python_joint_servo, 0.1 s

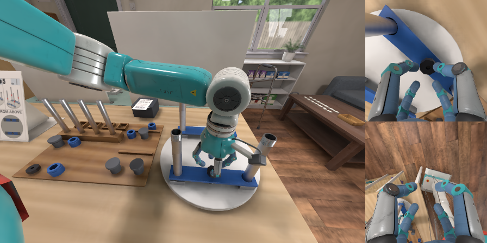R joints 57 107 -41 130 -67 91 72, 299 -402 1191, 0 0 -100, -87 49 0, 46, tips 0 -30 123, 30 0 123, 0 30 123, -30 0 123. L joints 51 27 -70 100 -125 88 -74, 370 86 878, 2 0 -100, -89 -46 -1, 37, tips 0 26 122, 25 0 122, 0 -25 122, -25 0 122. Torso joints 565. Base. Head 32 36. Camera 150 46 1174, 69 43 -59, 53 -85 0
right.servo_j([0.989, 1.862, -0.708, 2.261, -1.171, 1.586, 1.258])
right.gripper.move(0.046)
right.move_thumb(0.000, -0.030, 0.123)
right.move_index(0.030, 0.000, 0.123)
right.move_middle(0.000, 0.030, 0.123)
right.move_ring(-0.030, 0.000, 0.123)
left.servo_j([0.887, 0.479, -1.228, 1.748, -2.180, 1.533, -1.291])
left.gripper.move(0.037)
left.move_thumb(0.000, 0.026, 0.122)
left.move_index(0.025, 0.000, 0.122)
left.move_middle(0.000, -0.025, 0.122)
left.move_ring(-0.025, 0.000, 0.122)
torso.move(0.565)
base.move(0.000, 0.000, 0.000)
head.move(0.558, 0.629)

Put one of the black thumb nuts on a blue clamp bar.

right.gripper.move(0.047)
left.servo_j([0.860, 0.616, -1.173, 1.870, -2.232, 1.462, -1.258])
left.gripper.move(0.048)
left.move_thumb(0.000, 0.031, 0.122)
left.move_index(0.031, 0.000, 0.122)
left.move_middle(0.000, -0.030, 0.123)
left.move_ring(-0.030, 0.000, 0.123)
